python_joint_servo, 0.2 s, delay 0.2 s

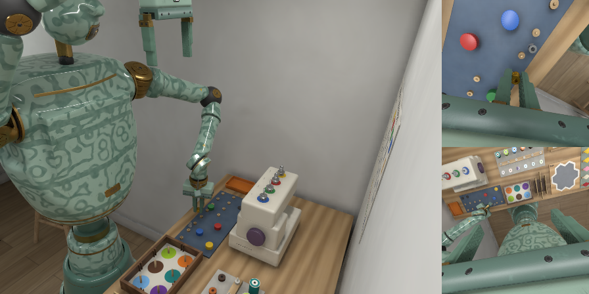R joints 149 -1 -104 57 -90 137 -173, 381 11 712, 6 0 -100, 0 -100 0, 110. L joints 63 60 -112 117 66 -67 20, 281 279 68, 1 -1 -100, -95 -31 -1, 13. Torso joints 429. Base. Camera 801 -520 847, -42 78 -46, 87 50 4
right.servo_j([2.603, -0.011, -1.815, 0.994, -1.577, 2.397, -3.012])
right.gripper.move(0.110)
left.servo_j([1.092, 1.040, -1.958, 2.040, 1.151, -1.166, 0.345])
left.gripper.move(0.013)
torso.move(0.429)
base.move(0.000, 0.000, 0.000)

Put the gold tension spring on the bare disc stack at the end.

right.servo_j([2.601, -0.008, -1.813, 0.999, -1.577, 2.393, -3.008])
left.servo_j([1.313, 1.111, -1.881, 2.178, 1.479, -1.394, 0.590])
left.gripper.move(0.010)
